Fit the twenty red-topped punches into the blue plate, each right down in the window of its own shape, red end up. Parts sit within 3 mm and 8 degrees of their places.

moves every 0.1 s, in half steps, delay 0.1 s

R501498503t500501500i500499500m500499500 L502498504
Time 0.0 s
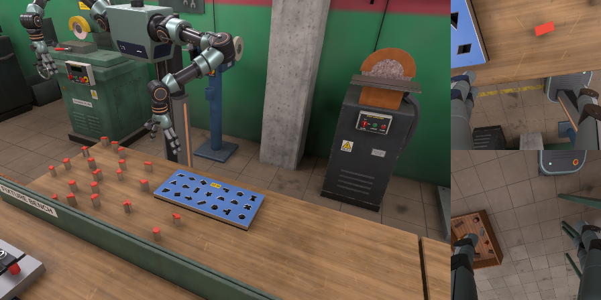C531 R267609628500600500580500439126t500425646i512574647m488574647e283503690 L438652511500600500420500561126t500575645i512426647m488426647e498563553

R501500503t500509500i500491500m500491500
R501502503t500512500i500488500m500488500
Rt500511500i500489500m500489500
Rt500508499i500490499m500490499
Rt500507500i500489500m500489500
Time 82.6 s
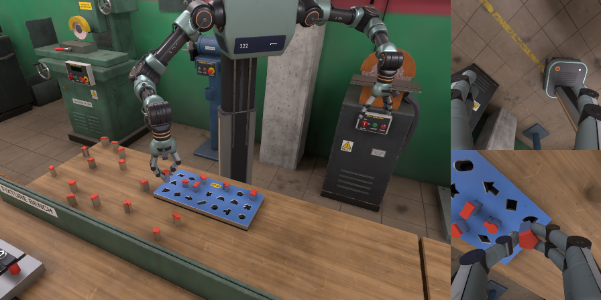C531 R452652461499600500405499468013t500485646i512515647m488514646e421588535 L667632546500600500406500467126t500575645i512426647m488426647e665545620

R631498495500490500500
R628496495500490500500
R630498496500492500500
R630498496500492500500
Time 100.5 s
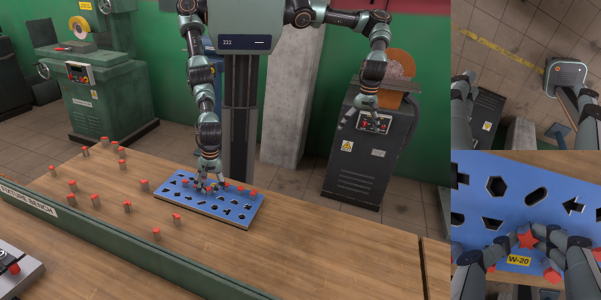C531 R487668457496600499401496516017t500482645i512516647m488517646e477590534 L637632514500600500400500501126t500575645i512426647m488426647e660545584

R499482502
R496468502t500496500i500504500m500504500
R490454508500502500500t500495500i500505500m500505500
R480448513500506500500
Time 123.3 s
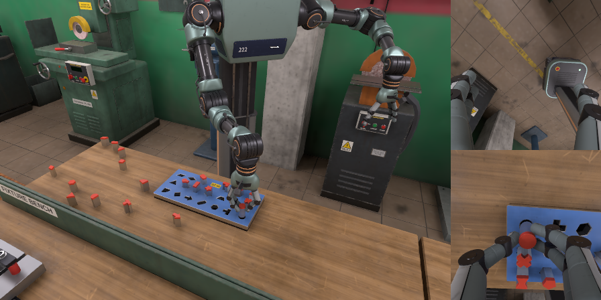C531 R517663428498600500405498531013t500485645i512514646m488514646e490603503 L665632530500600500406500467126t500575645i512426647m488426647e663545604

R497510501
R497512501
R496514502
R497514501
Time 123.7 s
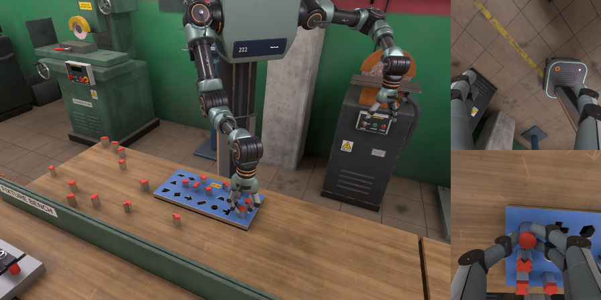C531 R517665428498600500405498531013t500485645i512514646m488514646e490603503 L665632530500600500406500467126t500575645i512426647m488426647e663545604

R497510501
R497506501
hold
hold
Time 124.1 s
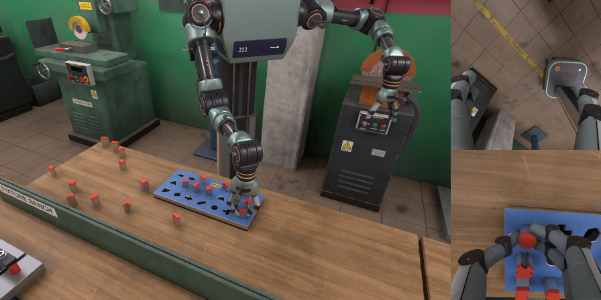C531 R517668428498600500405498531013t500485645i512514646m488514646e490603503 L665632530500600500406500467126t500575645i512426647m488426647e663545604

R498500503t500508497i500494498m500494498
Rt500503499i500498499m500498499
Rt500499500i500501500m500501500
Rt500498500i500502500m500502500
R497498501t500497500i500502500m500503500
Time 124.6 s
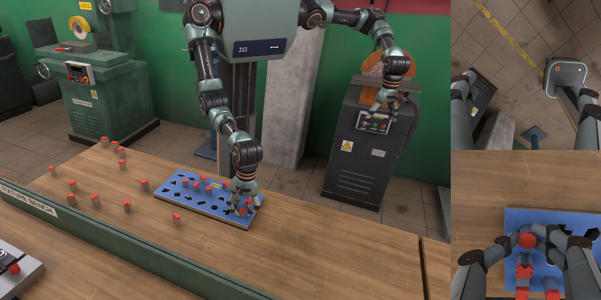C531 R517668428498600500405498531016t500483645i512516646m488516646e491603503 L665632530500600500406500467126t500575645i512426647m488426647e663545604

Rm500502500
R497496501i500501500
R496484502i500501500m500501500
R496468502t500499500i500502500m500502500
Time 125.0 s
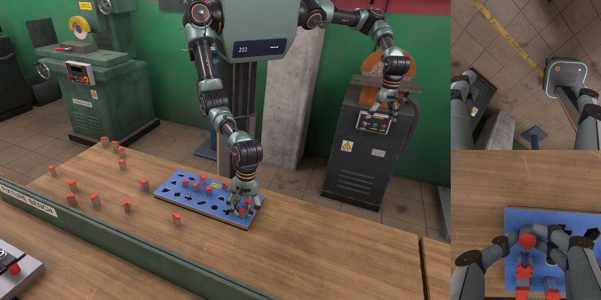C531 R517667428498600500405498531019t500481645i512517646m488517646e490603503 L665632530500600500406500467126t500575645i512426647m488426647e663545604

R489452503
R473448505500502500500
R440464509500504500500t500499500
R406486514500506500500
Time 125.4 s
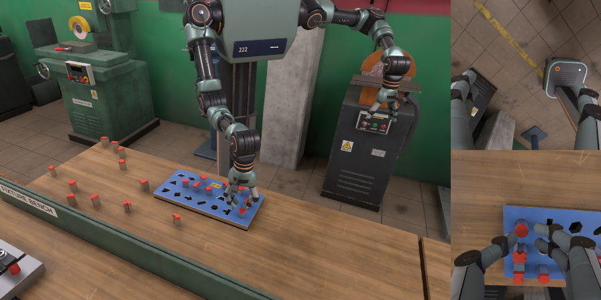C531 R511658429498600500405498533022t500480645i512519646m488519646e486605504 L665632530500600500406500467126t500575645i512426647m488426647e663545604

R382498518500508500500
R372498519501508498500
R372498519501508498500
R372498519501508498500
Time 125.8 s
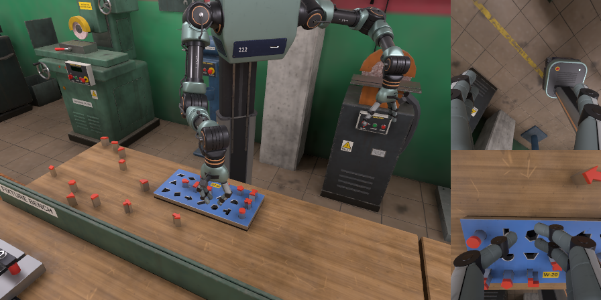C531 R487658432498600500407498538022t500480645i512519646m488519646e465607508 L665632530500600500406500467126t500575645i512426647m488426647e663545604

R371500521500508500500
R371500521500508500500
R371500521500508500500
R372498519499508497500
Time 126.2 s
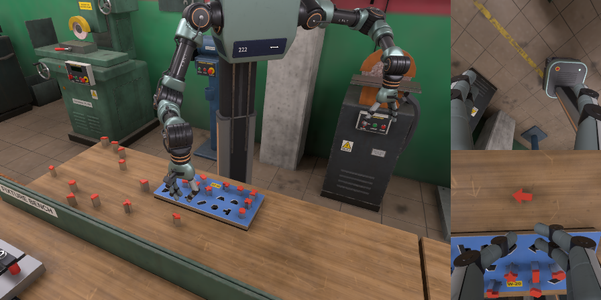C531 R461658436498600500410498543022t500480645i512519646m488519646e440601513 L665632530500600500406500467126t500575645i512426647m488426647e663545604

R370498520499508497500
R374498520500508500500
R374498520500508500500
R377498520500508500500
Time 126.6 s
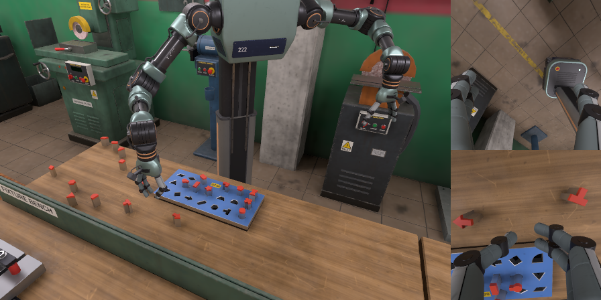C531 R435658440499600500412499548022t500480645i512519646m488519646e419587517 L665632530500600500406500467126t500575645i512426647m488426647e663545604

R371498521500508500500 L501498503
R374498520501508498500
R372498519499508497500
R377500520498508499500
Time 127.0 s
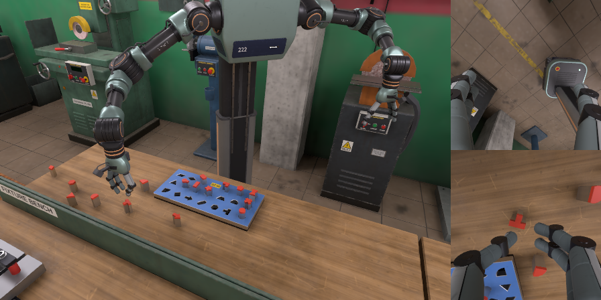C531 R408658444500600500415500553022t500480645i512519646m488519646e407572519 L665632530500600500406500467126t500575645i512426647m488426647e663545604

R383500521500506500500
R394500519500506500500
R423504513
R460510508499502502500
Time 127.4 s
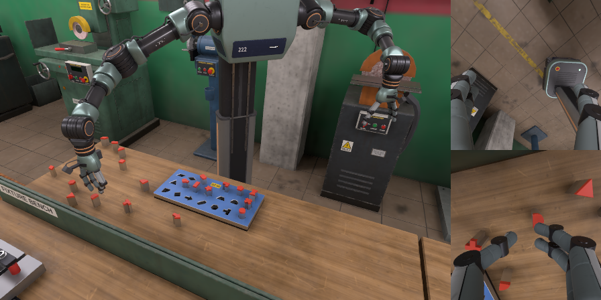C531 R387658447501600500418501557022t500480645i512519646m488519646e406568518 L665632530500600500406500467126t500575645i512426647m488426647e663545604

R485510505
hold
hold
R501498503
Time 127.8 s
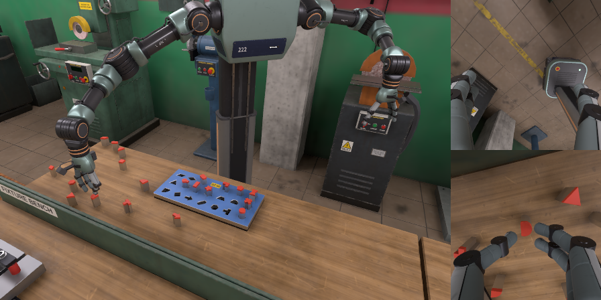C531 R385660447500600500418500557022t500480645i512519646m488519646e407570517 L665632530500600500406500467126t500575645i512426647m488426647e663545604

R501500503
R501506503
R502516501
R502530501
R501538503t500503500i500496500m500496500
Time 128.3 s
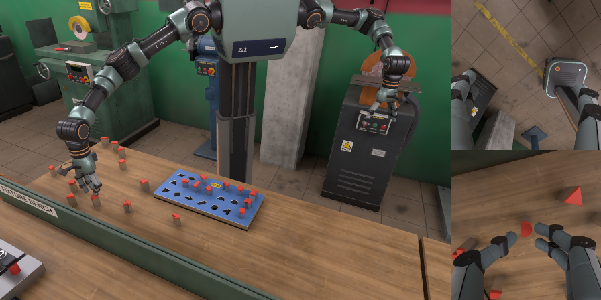C531 R385662447500600500418500557022t500480645i512519646m488519646e409573516 L665632530500600500406500467126t500575645i512426647m488426647e663545604

R501536503t500504500i500495500
R499524502m500496500
Rt500504500i500495500m500495500
R501502503t500504500i500495500m500495500
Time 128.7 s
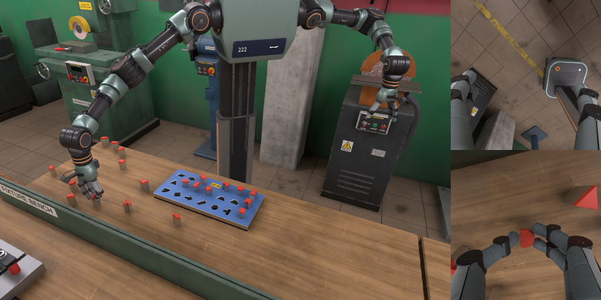C531 R385669447500600500418500557016t500483645i512515647m488516646e412577515 L665632530500600500406500467126t500575645i512426647m488426647e663545604

R501498503t500504500i500495500
Rt500501500i500499500m500499500
Rt500505498i500496498m500497498
Rt500509496i500493497m500494497
Rt500511495i500492496m500493496
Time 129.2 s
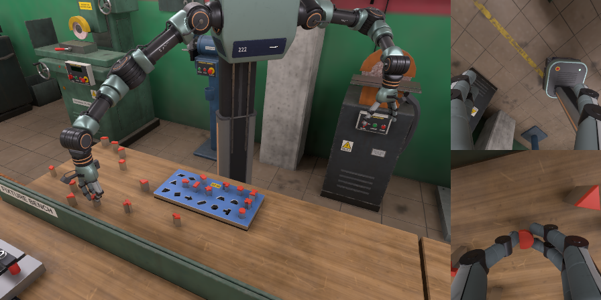C531 R385669447500600500418500557011t500485646i512513647m488513647e412578515 L665632530500600500406500467126t500575645i512426647m488426647e663545604

Ri500492497m500492498
hold
Ri500492497
Rm500492497
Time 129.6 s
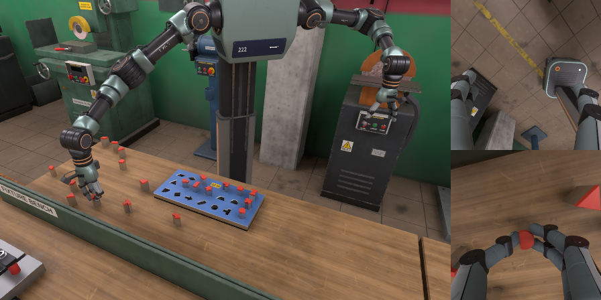C531 R385669447500600500418500557010t500486645i512512646m488513647e412578515 L665632530500600500406500467126t500575645i512426647m488426647e663545604

hold
R501498503
hold
hold
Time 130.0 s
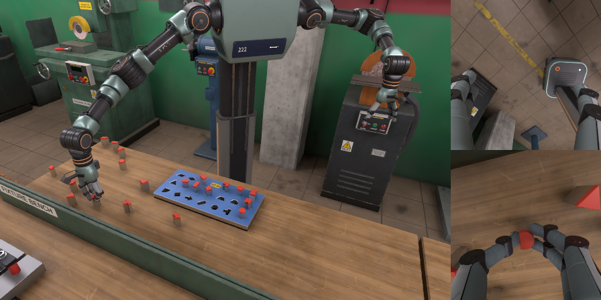C531 R385669447500600500418500557010t500486645i512512646m488512646e412578515 L665632530500600500406500467126t500575645i512426647m488426647e663545604

R501498503
hold
hold
R506484501500494500500
R513464501500486500500
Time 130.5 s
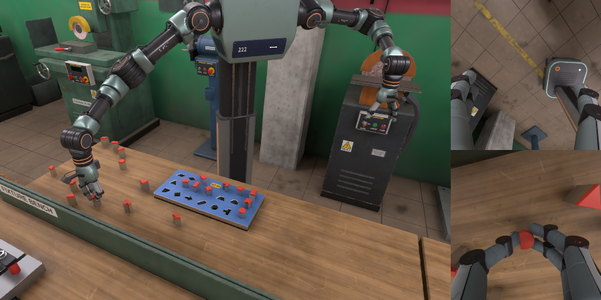C531 R386668447500600500417500556010t500486645i512512646m488512646e412577516 L665632530500600500406500467126t500575645i512426647m488426647e663545604

R531436500500464500500
R553418502500440500500
R573426503502420501500
R585450504502410501500
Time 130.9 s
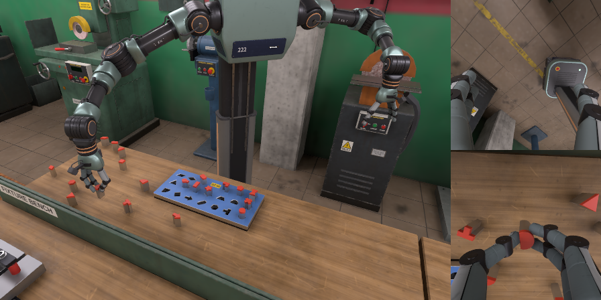C531 R395655447499600500402499522010t500486645i512512646m488512646e403562519 L665632530500600500406500467126t500575645i512426647m488426647e663545604

R589472501501404498500
R589488501501404498500
R584496501501406498500
R582498502500406500500
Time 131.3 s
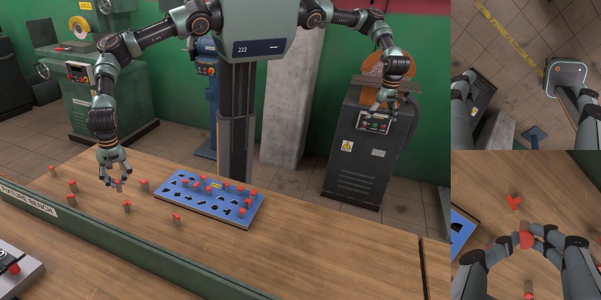C531 R413652447499600500411499455010t500486645i512512646m488512647e402561519 L665632530500600500406500467126t500575645i512426647m488426647e663545604

R582498502500406500500
R586498502498406499500
R584496501498408499500
R584498501500406500500
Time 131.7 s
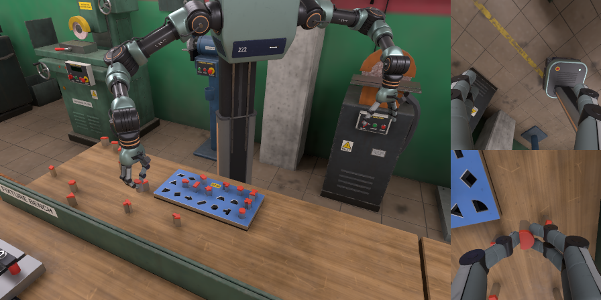C531 R431652447499600499458499409010t500486645i512512646m488512646e407573521 L665632530500600500406500467126t500575645i512426647m488426647e663545604

R584498501500406500500
R584498501500406500500
R582498502500406500500
R584498501500404500500
